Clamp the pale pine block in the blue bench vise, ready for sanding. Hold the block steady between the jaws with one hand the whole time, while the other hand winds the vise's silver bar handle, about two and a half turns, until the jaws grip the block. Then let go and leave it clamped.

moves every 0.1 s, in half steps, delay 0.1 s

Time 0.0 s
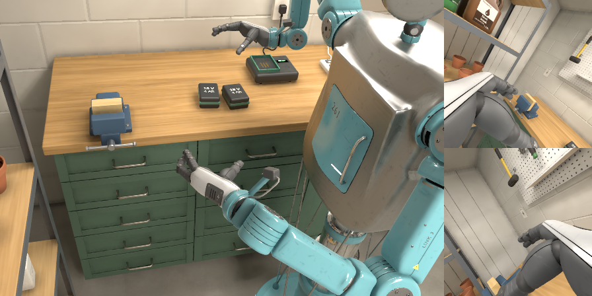C541 R507644548422520441437482576096t515488623i521606624m504606625e563573570 L499649413506525597599508492096t515512623i521394624m504394625e584673356

hold
Lt507496501i500497499m500499500
Lt537474501i501491496m500491499
Lt558443487i503475486m500478495
Lt551417467i505469479m500461482
Lt512410453i505470475m500464479
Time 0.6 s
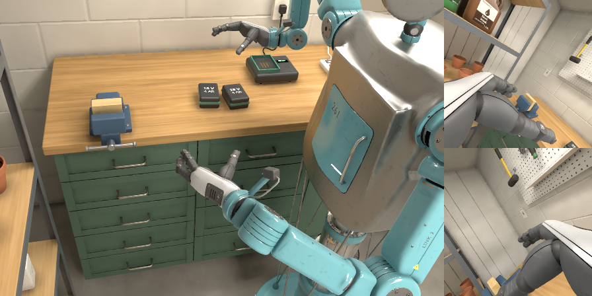C541 R507644548422520441437482576096t515488623i521606624m504606625e563573570 L499649413506525597599508492083t563477620i523379617m504378623e584673356

Lt486436463m500480487
Lt479467481i501496496m500493493
Lt487490495i501499498m500501500
Lt495502506i501508507m500530517
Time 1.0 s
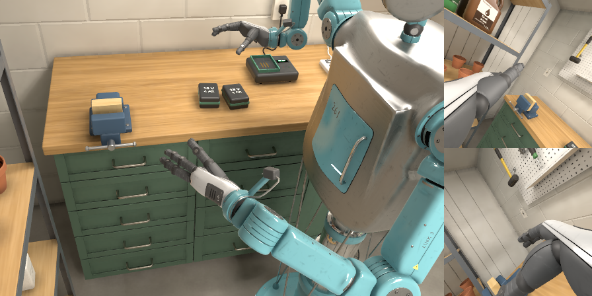C541 R507644548422520441437482576096t515488623i521606624m504606625e563573570 L499649413506525597599508492030t562400577i527359601m504351606e584673356

Lt491510513i502519515m501585512
Lt484517516i502523516m501604471
Lt476518512i502516510m501576442
Lt482512505i501508503
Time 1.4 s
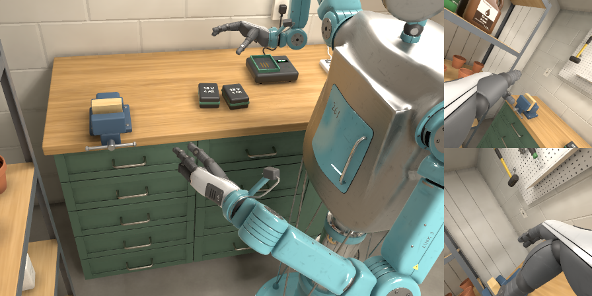C541 R507644548422520441437482576096t515488623i521606624m504606625e563573570 L499649413506525597599508492000t548411591i528383619m505449603e584673356

Li501502500
Lt496502499i500500499m500499493
Lt499503501i500500499
R483500497t500506501i500494501m500494500 L490510512499500504500t500503500i500498498
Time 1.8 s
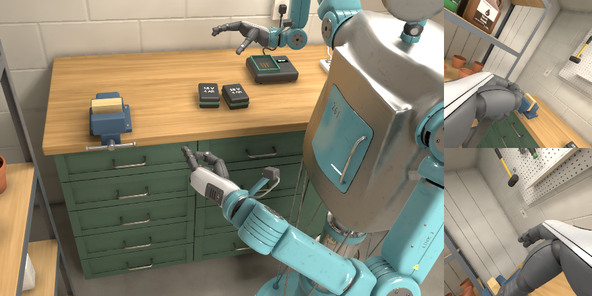C541 R507644548422520441437482576096t515488623i521606624m504606625e563573570 L499649413506525597599508492000t533420594i529392623m505460565e584673356

R458502493498498500500t500511501i500489501m500488500 L475528531496502509500t500502500
R433506490498496498500t500508501i500488501m500488500 L462544548493504516500i501496498
R418506487498494498500t500506500i500495500m500495500 L454554557491506518500
R414504485498494498500t500501500i500501500 L450558562490506520500e464498537
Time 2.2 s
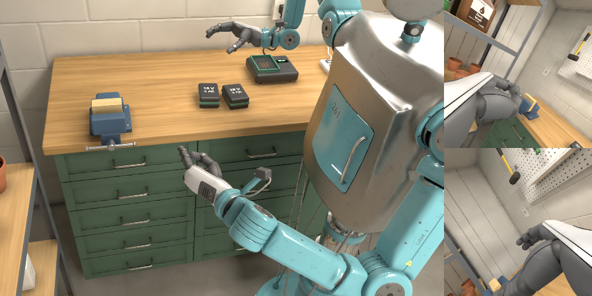C541 R497644546424520439436483575082t515497624i521594626m504595625e562576571 L493656421506529596598516489000t533422594i528393624m505459564e579674364

R412504486498496498500t500510501i500495501m500498500 L451558564490504520500e461488519
R412504486498496498500t500503500i500498500m500497500 L451558564490504520500e457480510
R412504486498496498500t500508501i500496500 L450560562490504520500e454482527
R412506486498496498500t501515500i500491500m500494500 L450560560490504520500e455486553
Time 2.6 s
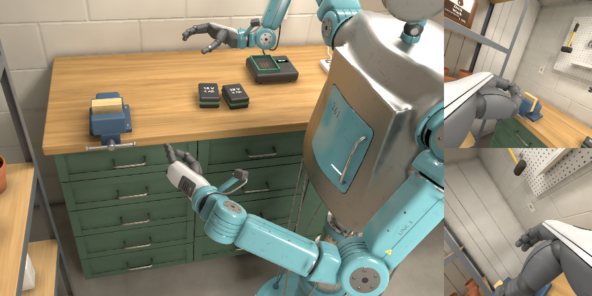C541 R478645543426519435432485572073t515503625i521591626m504593625e560583573 L482668434505536593594529484000t533422594i529393624m505459564e569671369

R412506488498496498500t500501500i500501500m500499500 L450558562490504520500
R414506487500494498500t500494499 L452558562490504520500
R416506487499496496500 L454556559490504520500e445462563
R431504490498498498500i500502499 L462546548491502516500e446456547
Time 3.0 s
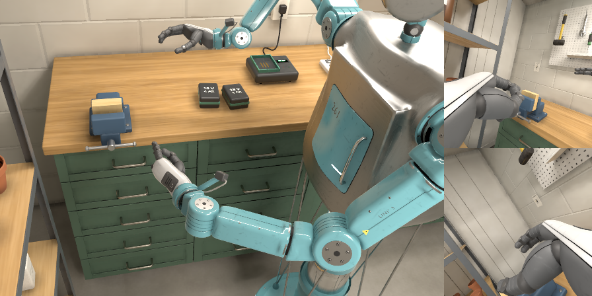C541 R460646540429519432429487570070t515506625i521591626m504591625e558597576 L472681447503543590588541478000t533422594i529393624m505459564e558665384

R452504493498498498500m500501500 L471536532492500512500e456458537
R473502497 L483522519495500507500e472472525
R489502498 Le488488510
hold
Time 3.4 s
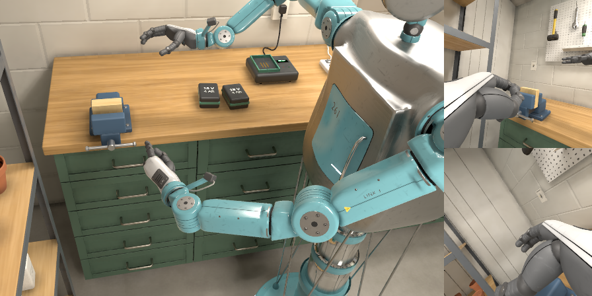C541 R451647538430519431428489569075t515502624i521592625m504592625e557605577 L467687454500546589585547475000t533422594i529393624m505459564e552659390

hold
hold
hold
hold
hold
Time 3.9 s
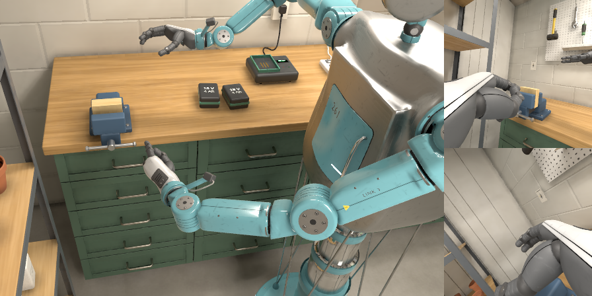C541 R451647538430519431428489569075t515502624i521592625m504592625e557605577 L467687454500547588585547475000t533422594i529393624m505459564e552659389

R500498500
Re498494498 Le503510495
Le504516491
Le504520489
Re500496498 Le502520489
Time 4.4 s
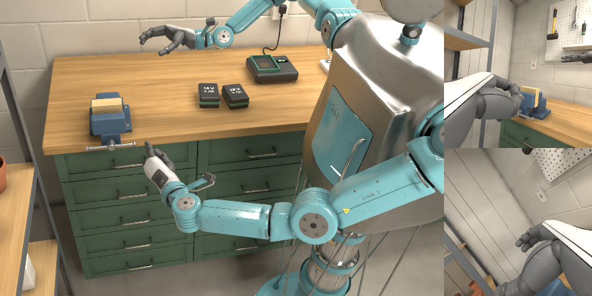C541 R451647538430519431428489569075t515502624i521592625m504592625e556604577 L467688454500547588585547475000t533422594i529393624m505459564e553662388

Re500496498 Le502522489
Re499496496 L500498500e502524487
Re497494496 Le502526487
Re499494494 L500498500e501528486
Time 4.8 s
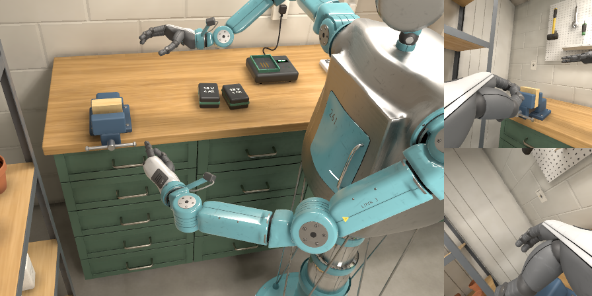C541 R451647538430519431428489569075t515502624i521592625m504592625e556603576 L467687454500547588585547475000t533422594i529393624m505459564e553667385

R500498500e499496494 Le501528484
Re501496494 Le499530482
Re501496492 Le499532482
Re501496492 Le496532480
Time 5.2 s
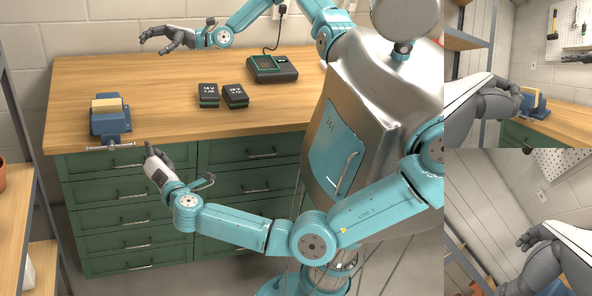C541 R451647538430519431428489569075t515502624i521592625m504592625e556602575 L467687454500547588585547475000t533422594i529393624m505459564e553673382

Re500496490 L500498500500500502500e494532481
Re502498489 Le494532479
Re504500489 Le492534477
R500498500e506502487 Le490532477
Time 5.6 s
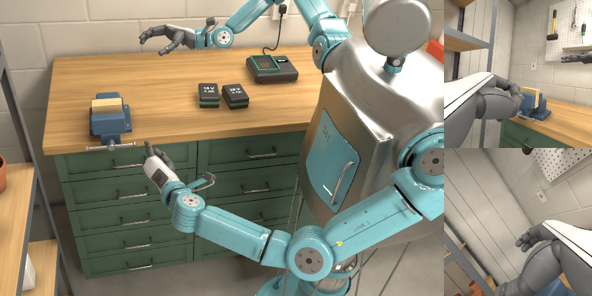C541 R451647538430519431428489569075t515502624i521592625m504592625e556602572 L467687454500547588584547475000t533422594i529393624m505459564e552680377

Re506502487 Le488532478
Re508504486 Le488532478
Re510506486 Le485530476
Re510508486 Le483528477
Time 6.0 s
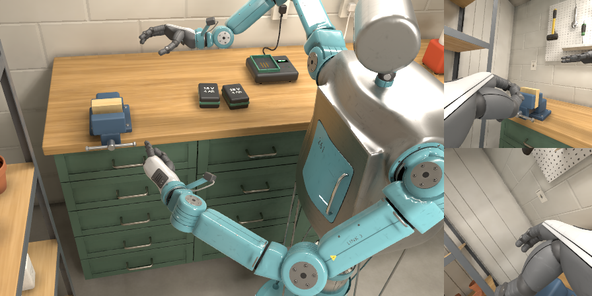C541 R451646538430519431428489569075t515502624i521592625m504592625e558603569 L467687454500547588584547475000t533422594i529393624m505459564e549687372

Re510510486 Le484528479
Re512512486 Le484528481
Re512514486 L500498500e482526479
Re514516485 Le480526479
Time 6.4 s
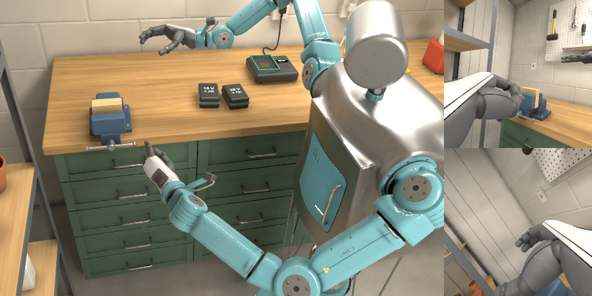C541 R451646538430519431429489569075t515502624i521592625m504592625e561605566 L467687454500547588584547475000t533422594i529393624m505459564e546693367

Re514518485 Le480526481
R500498498500498502500e514520485 Le480526481
Re516522485 Le479526484
R500500500500500500500e518526487 Le479526484
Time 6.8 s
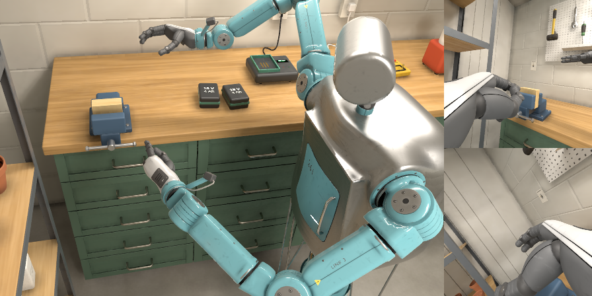C541 R451646538431518430428488568075t515502624i521592625m504592625e563609563 L467687454500547588584547475000t533422594i529393624m505459564e541698363

Re518528487 Le479526486
Re516530489 Le477526488
Re516532489 Le477526488
Re516534489 Le478526490
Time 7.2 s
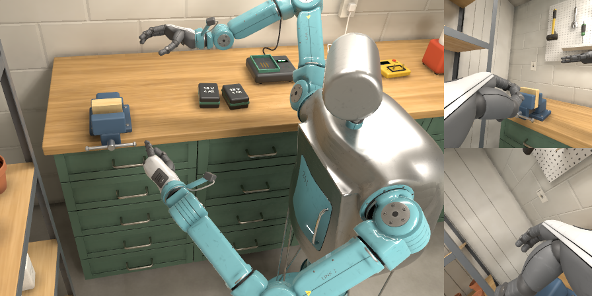C541 R451646538430519431428488569075t515502624i521592625m504592625e567616560 L467687454500547588584547475000t533422594i529393624m505459564e537704360

Re517538491 Le478528492
Re515542493 Le477528494
Re515544495 Le477528494
Re514546497 Le477528494
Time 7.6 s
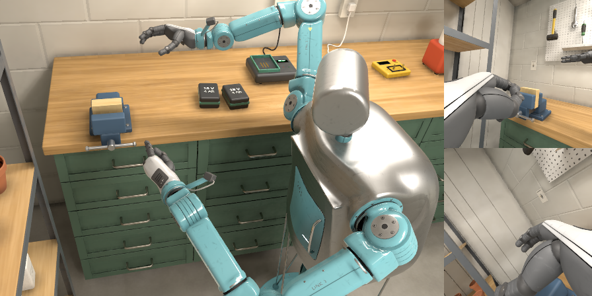C541 R451646538431519431428488569075t515502624i521592625m504592625e570624559 L467687454500547588584547475000t533422594i529393624m505459564e532710359

Re512550498 Le475528496
Re512554500 Le475528496
Re509558502 Le473528497
Re507562505 L500500500e473526499
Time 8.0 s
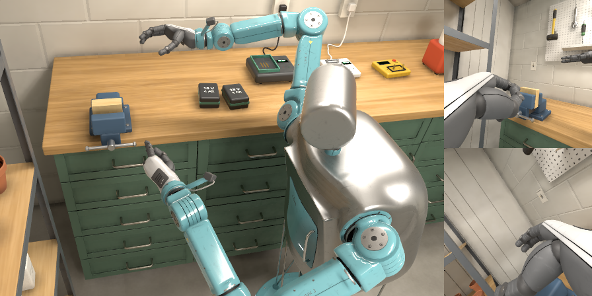C541 R451646538430519431428488569075t515502624i521592625m504592625e573635558 L467687454500547588584547475000t533422594i529393624m505459564e526716358

Re503562506 Le473526499
R500500500e501562506 Le473524499
Re499562506 Le472524501
Re495560505 Le472524501
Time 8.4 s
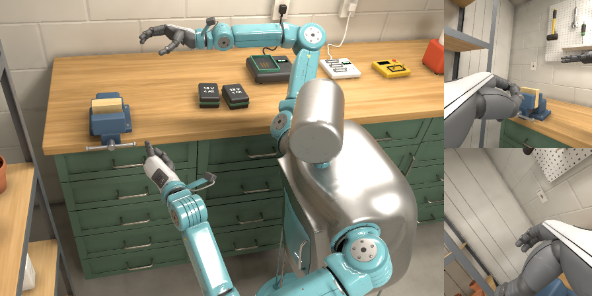C541 R451646538430519431428488569075t515502624i521592625m504592625e573649560 L467687454500547588584547475000t533422594i529393624m505459564e521721358

Re492558503 L500500500e472522501
Re492554501 L500502500e472520501
R500500500e492544499 Le476518500
Re492536499 Le480514502
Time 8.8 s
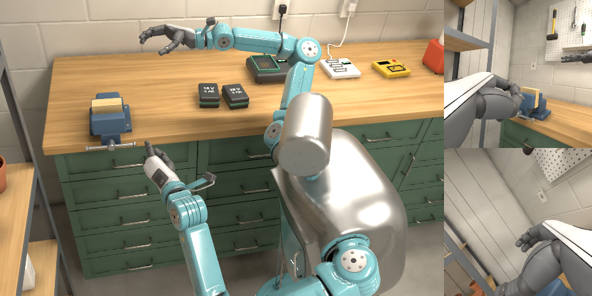C541 R451647538431519431428488569075t515502624i521592625m504592625e571660560 L466687454500547588585547475000t533422594i529393624m505459564e515726358

Re492532499 Le482512501
R500502500e492530499 Le484512501
Re492526499 Le484512503
Re492522499 Le486510503
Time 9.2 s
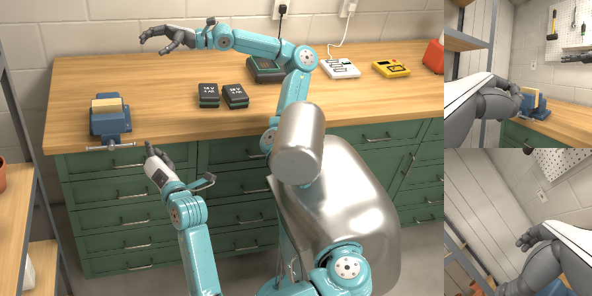C541 R451647538430519431428488569075t515502624i521592625m504592625e570666560 L467687454500547588584548475000t533422594i529393624m505459564e511728358

Re493518497 L500502500e488508500
Le490506500
R498502500
Re494512499 Le492506501
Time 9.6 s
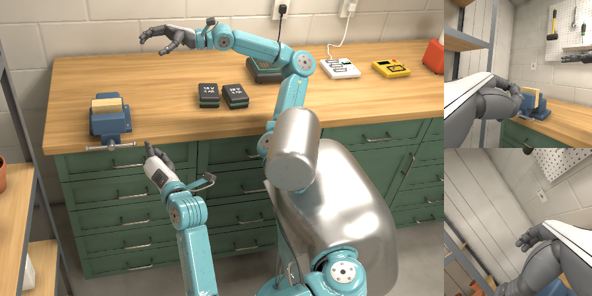C541 R451647538431519431428488569075t515502624i521592625m504592625e569669559 L467687454500547588584547475000t533422594i529393624m505459564e509729359

L500502500
R498504498
hold
hold
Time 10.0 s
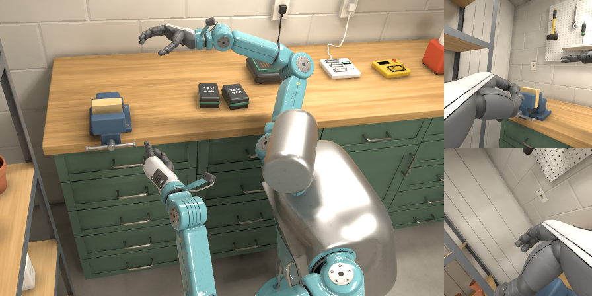C541 R451646538431518430428488569075t515502624i521592625m504592625e568670559 L467687454500547588584548475000t533422594i529393624m505459564e508730359

hold
R488510492501508494500e501478482 L489514508e497498496
R482518481504516487500e503450459 L483524517e497494494
R475526472505520483500e501428439 L473532521e497500505
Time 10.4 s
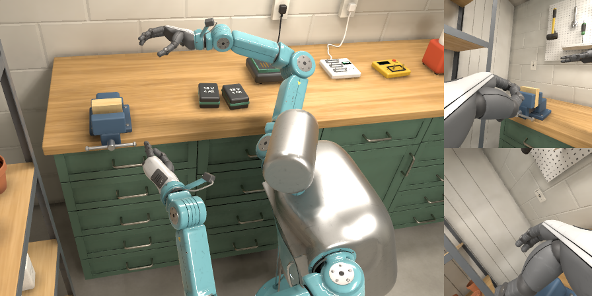C541 R449649537428523435432491572075t515502624i521592625m504592625e568665555 L465690456500547588584547475000t533422594i529393624m505459564e508729358

R470528469505522483500e491430439 L472536525
R469532467505524481500e476450458 L471540530
R468532469505526481500e465468476 L469540528
R468530471505526481500e456472482 L471538528
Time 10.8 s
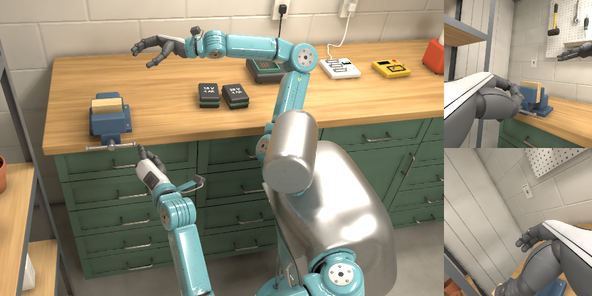C541 R442656531422535449444496583075t515502624i521592625m504592625e564654546 L459698462500547588584548475000t533422594i529393624m505459564e507732362

R468528471505524481500e449474479 L471538528
R468528469505524481500e445476478 L471538528
R468530469505526483500e439478477 L471540528500500498500
R468530469507526482500e432480476 L471538528
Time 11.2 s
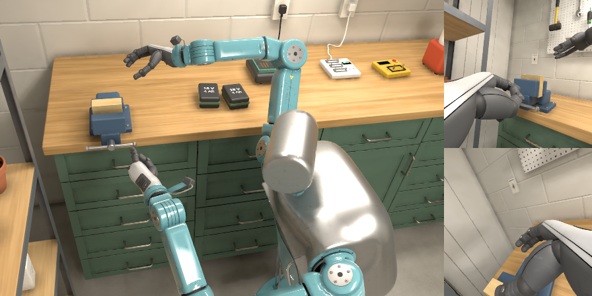C541 R435662525419548466461500592075t515502624i521592625m504592625e552649541 L452706468500547588585547475000t533422594i529393624m505459564e507734368

R468528471507524480500e429486477 L473536527
R473524476503518483500e437492479 L476532523e497498515
R480520481502514489500e452496484 L483524515e494488503
R490510490501508496500e474498493 L491510508e496488499
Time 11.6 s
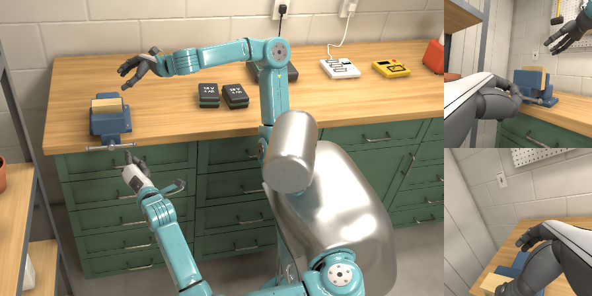C541 R430668520421558479475500597075t515502624i521592625m504592625e539647537 L447712473500547588585547475000t533422594i529393624m505459564e506734371

L496504503
hold
hold
R491512498t500503500i500496500m500497500e485508509 L497500507
R481526497t500505500i500494500m500495500e471518518 L495500517e495486507
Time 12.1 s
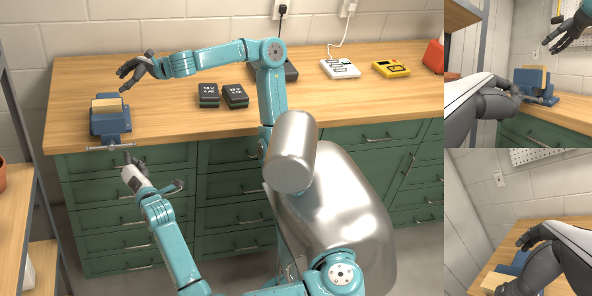C541 R429668520421558480476500597075t515502624i521592625m504592625e537647537 L447713473500547588585547475000t533422594i529393624m505459564e506733372

R473536497t500505500i500494500m500495500e463522519 L492502524e492480512
R473538495t500505500i500494500m500495500e461524517 L493502526e492482514
R472540493t500505500i500494500m500495500e458524516 L493500526e493482518
R471542495t500505500i500494500m500495500e458526516 L493500526e495482519
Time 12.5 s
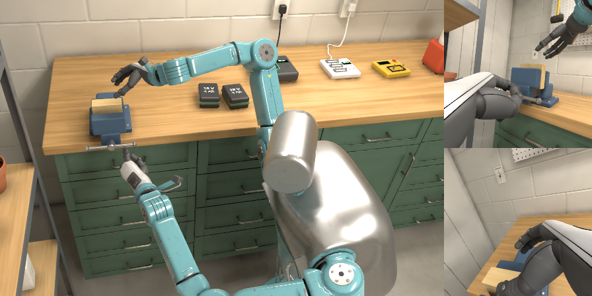C541 R424676519421559480476500597062t515508624i521584625m504586625e529652541 L446713478500547588585547475000t533422594i529393624m505459564e504729375

R475540496t500505500i500495500m500495500e462526515 L493502526e495482519
R479538496t500504500i500495500m500495500e466528514 L493502526e495482519
R485530497t500504500i500495500m500495500e474524513 L493500528e496482521
R489522498t500504500i500495500m500495500e483518509 L493500526e496480521
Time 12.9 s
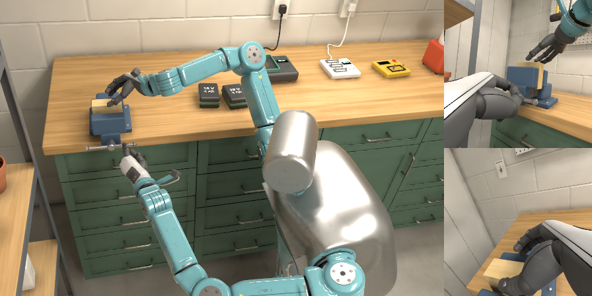C541 R418684518422559480476500597051t516513624i521578625m504580625e521657544 L444713484500547588585547475000t533422594i529393624m505459564e503725379

R496510499t500504500i500496500m500495500e491510506 L495500525e496480521
Rt500504500i500496500m500495500 L493500526e496480523
R500506500500500498500t500504500i500496500m499495500 L491500526e498482523
Rt500504500i500496500m499495500 L492502524e498482523
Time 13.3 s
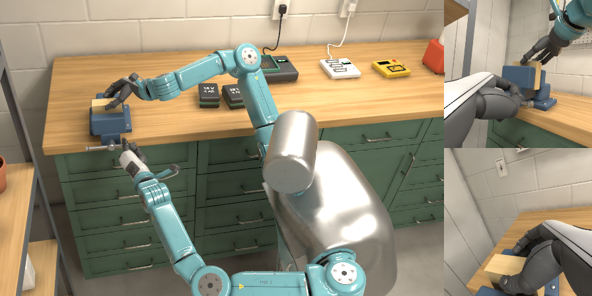C541 R418685518421558480476500597042t516517624i521572625m505575625e520659544 L443713489500547588585547475000t533422594i529393624m505459564e503721384

Rt499504500i500496500m499495500 L495500517e499482516
Rt499501500i500496500m499495500 L496500513e500484510
Rt500499500i500501500m499495500 L497500507
Ri500501500m500494500
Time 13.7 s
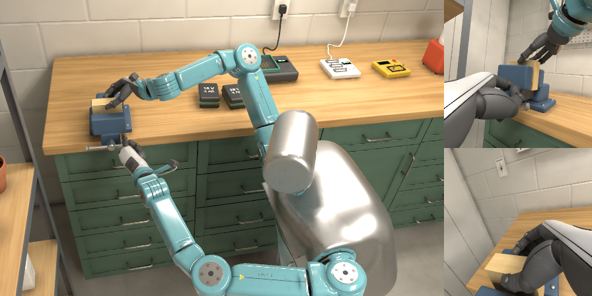C541 R418685518421558480476500597037t515518625i521569625m505572626e520659544 L442713493500547588585547475000t533422594i529393624m505459564e503718387

hold
Rm500494500
Rt500504500i500498500m499499499
Rt500510499i500495499m499498499
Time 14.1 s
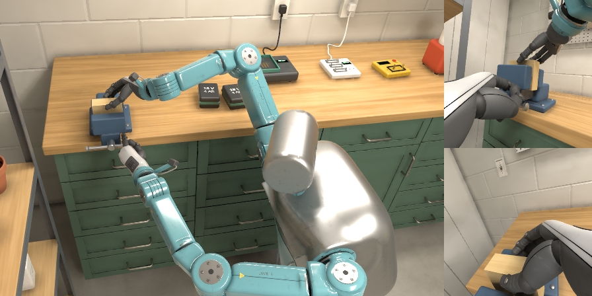C541 R418685518421558481476500597037t515517625i521570625m505568626e520659545 L442713493500547588585547475000t533422594i529393624m505459564e503718387

Rt501515497i500492498m499496498 L500504500
Rt501514497m499495498 L511526502e500504490
Rt501514497i500492498m500493498 L517552505e499510486
L505570503e501516494
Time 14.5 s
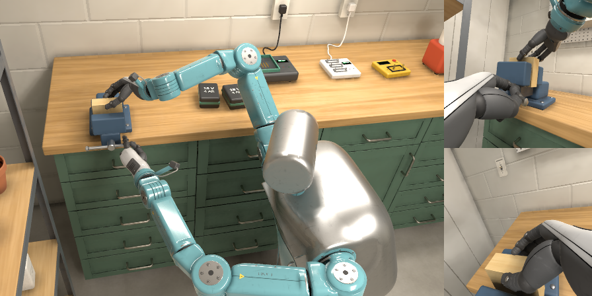C541 R418685518421558480476500597033t515521624i521568625m505569625e520659544 L444719493500547588585547475000t533422594i529393624m505459564e503719385

L481578497500498500500i500497498
L456568492498490498500i498498498
L437546489497484496500i498497498
L433512488497484496500i498497497e500434543
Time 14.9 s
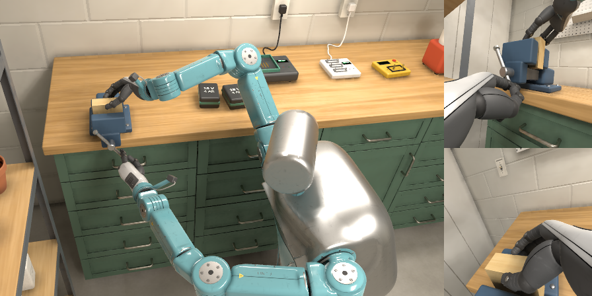C541 R418686518421558480476500597033t515520624i522568625m505569625e520659544 L436731493495547588586547480000t533422594i530394624m505459564e503721389

L434480486498484498500e501404551
L449458487i498495496e509412551
L466452492500498500500i499495496e512438543
L481450495500504498500i500491495e509464529
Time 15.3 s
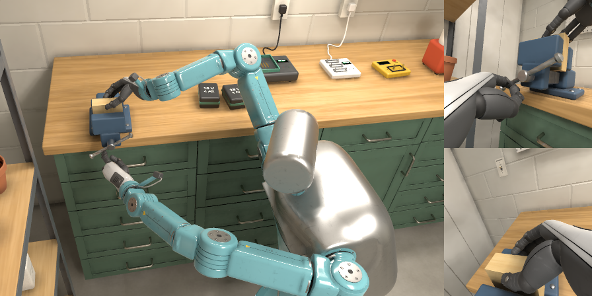C541 R418686518421558480476500597033t515520624i522568625m505569625e520659544 L425725490490548587587546485000t533422594i526395622m505459564e504704398

L494446499500508498500i502491495e509474515
L509442504500510500500e504474501
L530446509500512502500i503490496e500472478
L547458512502514502500i503496499e497474462
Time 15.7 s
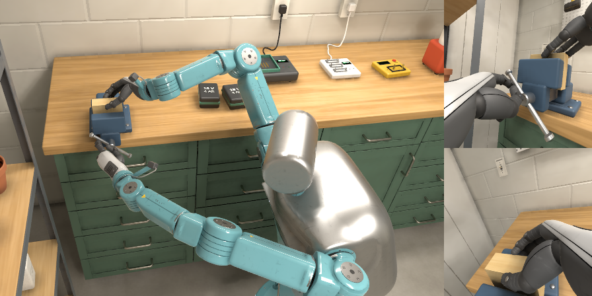C541 R418686518421558480476500597033t515520624i522568625m505568625e520659544 L427714490496548588586546479000t533422594i525387618m505459564e505698398

L562480517502512502500e491490451
L569506522500510502500i503503502
L565538521500508502500i504504503
L550566515i504506503
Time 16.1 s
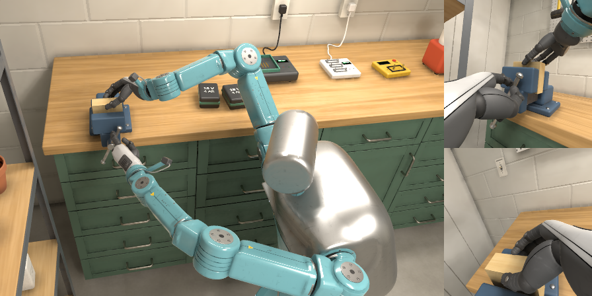C541 R418686518421558480476500597033t515520624i522568625m505569625e520659544 L440714494501547588585547474000t533422594i528382616m505459564e503700388

L518582507i503509504
L484584499500496500500
L454568492498490498500i499508504
L435546488495484495500i498507503
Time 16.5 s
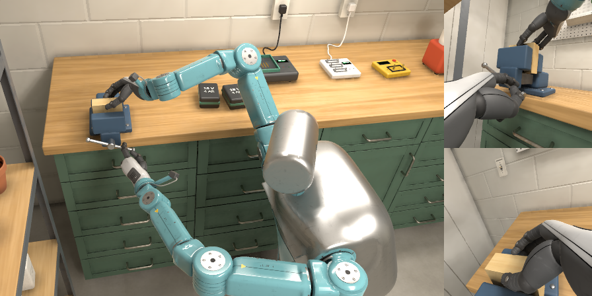C541 R418686518421558480476500597033t515520624i522568625m505569625e520659544 L439729494499547588585548476000t533422594i534390620m505459564e502715388

L428512485495482495500i498503502
L434482486497482496500i497501501
L449458487i497498500
L463444488i497496499
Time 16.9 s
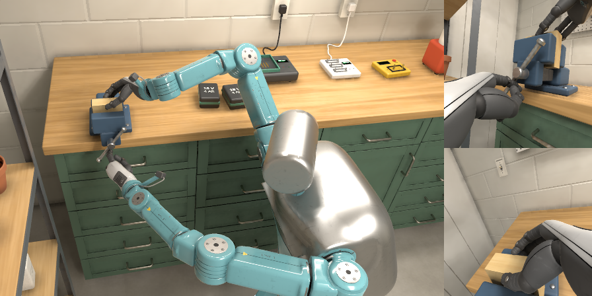C541 R418686518421558480476500597033t515520624i522568625m505568625e520659544 L427727492491549587587546483000t533422594i530400624m505459564e504709397

L482434491502500500500i498491497e505454517
L502432498502506502500i499489497e504462501
L523442506502510502500i500489497e501466486
L541454513502514502500i502491497e499470474
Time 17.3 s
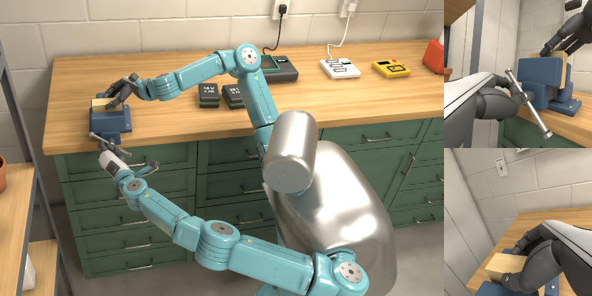C541 R418686518421558480476500597033t515520624i522568625m505568625e521658544 L427715492494548588587546481000t533422594i525392622m505459564e505700398

L558476516502516502500i502493497e495486460
L566504516500516502500i504496498
L562534517500512502500i503500500
L548562516i503502501
